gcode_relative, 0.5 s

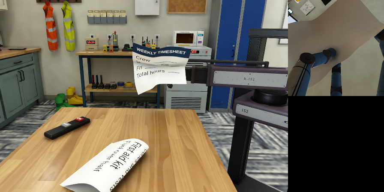R 519 -284 1107, 66 69 29, -48 9 87, 50, tips 0 -9 147, 70 40 147, -8 6 148. Camera 1148 289 1260, -65 -69 -31, -73 68 1

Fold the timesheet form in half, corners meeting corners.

G91 G1 X-0.2 Y-0.1 Z-45.1 A0.8 B-0.6 C0.0 S47.8
